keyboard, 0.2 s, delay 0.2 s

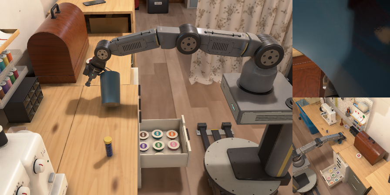R -279 654 979, -48 88 1, -1 1 -100, 40. Base. Camera 1470, -1 60 80, 100 1 0

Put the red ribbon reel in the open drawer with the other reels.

B 0 -8 0.0
